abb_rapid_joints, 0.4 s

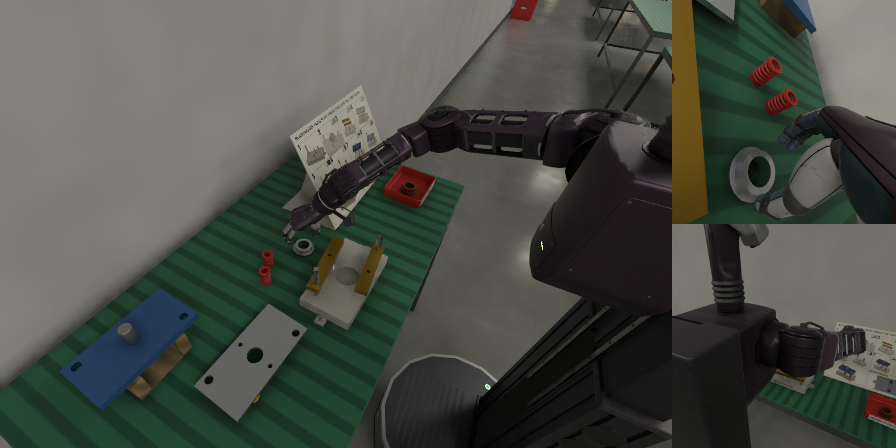R joints 74 21 -105 71 56 -32 20, 603 -22 848, 15 -14 -98, 68 73 0, 55, tips 12 6 104, 20 73 105, 6 73 105, -9 34 56, -18 32 50. Torso joints 714. Base. Camera 282 505 1493, 29 -66 -69, -90 -44 5
MoveAbsJ [74.2,21.3,-105.1,70.9,56.0,-31.9,20.4], vmax, fine, tool0;
g_MoveTo 55.1;
Set_thumb [12.4,5.6,104.3];
Set_index [19.9,73.0,105.1];
Set_middle [5.5,73.4,105.2];
Set_ring [-8.7,33.7,55.5];
Set_little [-18.1,32.4,49.9];
Set_torso [713.6];
Set_base [0.0,0.0,0.0];

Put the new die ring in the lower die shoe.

MoveAbsJ [70.8,19.7,-105.1,66.4,54.8,-28.9,19.4], vmax, fine, tool0;
Set_thumb [13.1,5.7,104.3];
Set_index [19.8,73.1,105.1];
Set_middle [5.6,73.6,105.2];
Set_ring [-8.8,33.6,55.5];
Set_little [-17.6,32.3,49.2];
Set_base [0.0,-0.1,0.0];
